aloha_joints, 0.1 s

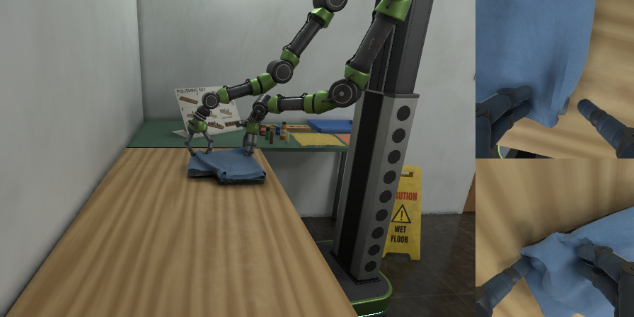R joints 0 28 46 5 -40 -161, 658 -178 855, -8 30 -95, -95 27 16, 51, tips 0 -36 145, 12 33 147, -12 31 146. L joints -45 13 69 24 -49 119, 449 -158 858, 22 6 -97, -1 -100 -6, 53, tips 0 35 145, 12 -34 147, -12 -36 147. Torso joints 785. Base. Camera 837 1181 1312, -24 -91 -33, -97 24 4
[-0.788, 0.219, 1.205, 0.417, -0.864, 2.084, 0.42, 0.000, 0.035, 0.145, 0.012, -0.034, 0.147, -0.012, -0.036, 0.147, 0.007, 0.483, 0.804, 0.091, -0.702, -2.809, 0.41, 0.000, -0.036, 0.145, 0.012, 0.033, 0.147, -0.012, 0.031, 0.146, 0.785, 0.000, 0.000, 0.000]

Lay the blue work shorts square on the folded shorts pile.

[-0.786, 0.216, 1.208, 0.443, -0.851, 2.070, 0.45, 0.000, 0.037, 0.145, 0.012, -0.036, 0.147, -0.012, -0.036, 0.147, 0.005, 0.489, 0.793, 0.078, -0.680, -2.794, 0.45, 0.000, -0.037, 0.145, 0.012, 0.036, 0.146, -0.012, 0.036, 0.146, 0.785, 0.000, 0.000, 0.000]
